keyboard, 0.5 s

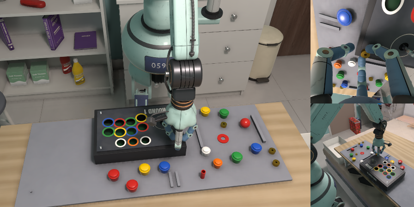R 74 722 585, 0 100 -1, 12 1 99, 25, tips 0 -27 146, 15 8 147, -16 8 147. Base. Camera 1583, 0 70 71, 100 -1 0

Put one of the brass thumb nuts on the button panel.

> z10 index 15 6 2 middle -16 5 2
